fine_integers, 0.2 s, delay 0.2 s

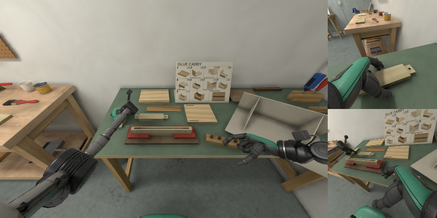R 333 -272 132, -15 74 -66, 99 9 -13, 78, tips 15 0 124, 23 94 125, 6 93 125, -10 41 66, -22 39 60. L 663 280 19, 54 2 -84, 4 -100 0, 70, tips 15 -4 125, 24 -89 125, 7 -89 125, -10 -40 66, -21 -39 59. Base. Head 0 39. Camera 103 0 559, 75 0 -66, 0 -100 0
33288,-27174,13241,-16495,-16930,-6049,7807,1521,35,12422,2344,9376,12491,631,9307,12525,-991,4059,6646,-2153,3868,5975,66313,27983,1913,-30060,-560,-8811,7046,1474,-377,12469,2379,-8923,12516,650,-8923,12516,-1015,-4031,6608,-2107,-3903,5913,0,0,0,20,6801

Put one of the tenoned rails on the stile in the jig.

33279,-27167,13246,-16491,-16930,-6050,7812,1521,17,12396,2338,9459,12499,615,9262,12513,-994,4065,6652,-2111,3916,5937,66510,27976,1675,-30090,-530,-8702,6764,1474,-477,12369,2379,-8523,12516,580,-8630,12496,-1019,-4029,6615,-2142,-3897,5864,14,0,-1,31,6799
